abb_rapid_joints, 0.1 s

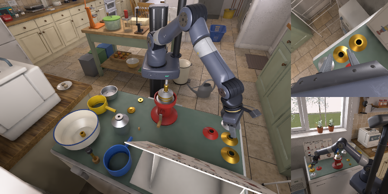R joints -33 62 57 15 38 148, 609 399 88, 25 35 -90, 82 -57 0, 47. Torso joints 580. Base. Camera 991 58 645, -71 -12 -69, -12 99 -5
MoveAbsJ [-32.9,62.4,56.9,15.3,37.8,147.7], vmax, fine, tool0;
g_MoveTo 47.3;
Set_torso [580.0];
Set_base [0.0,0.0,0.0];

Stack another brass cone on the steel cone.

MoveAbsJ [-33.1,63.1,56.9,15.5,37.0,147.5], vmax, fine, tool0;
